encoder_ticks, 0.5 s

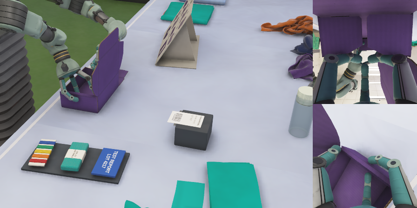R joints 99 12 -127 108 -151 94 82, 543 -111 856, 52 -30 -80, -84 -3 -54, 66, tips 0 -69 147, 15 8 143, -27 26 140. L joints 62 40 -77 75 -58 66 14, 541 79 884, -4 -92 -38, 88 15 -45, 15, tips 0 16 133, 14 -7 133, -13 -7 132. Torso joints 346. Base. Camera 1157 -1378 1656, -21 83 -51, 97 26 3
3176,2183,607,3273,335,3112,2979,66,0,-69,147,15,8,143,-27,26,140,2754,2500,1177,2904,1388,2801,2205,15,0,16,133,14,-7,133,-13,-7,132,346,0,0,2048

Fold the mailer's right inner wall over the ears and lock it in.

3164,2153,558,3306,216,3164,3077,78,0,-80,145,16,8,144,-34,28,143,2740,2494,1178,2889,1393,2807,2188,19,0,17,134,20,-4,134,-13,-8,132,346,0,0,2048
